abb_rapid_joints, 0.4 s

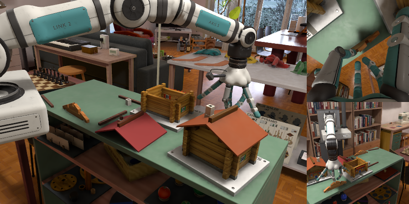R joints 7 68 40 0 72 -25, 794 -94 89, 0 0 -100, 95 31 0, 24, tips 0 -20 147, 112 -36 130, 12 16 146, -12 16 147, -110 -36 132. Torso joints 722. Base. Camera 87 -694 470, 49 78 -39, 85 -52 3
MoveAbsJ [7.4,68.0,40.1,0.2,72.0,-25.3], vmax, fine, tool0;
g_MoveTo 24.2;
Set_thumb [0.0,-20.1,146.6];
Set_index [111.6,-36.2,130.4];
Set_middle [11.6,16.0,146.4];
Set_ring [-12.2,16.4,146.7];
Set_little [-109.9,-35.5,131.9];
Set_torso [722.4];
Set_base [0.0,0.0,0.0];

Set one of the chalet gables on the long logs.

MoveAbsJ [7.4,68.9,40.4,0.1,70.7,-25.6], vmax, fine, tool0;
g_MoveTo 24.7;
Set_thumb [0.0,-20.2,146.7];
Set_index [112.9,-36.0,129.0];
Set_middle [12.3,17.1,146.9];
Set_ring [-12.5,16.6,146.8];
Set_little [-113.4,-36.5,128.4];
Set_base [0.0,-0.1,0.0];
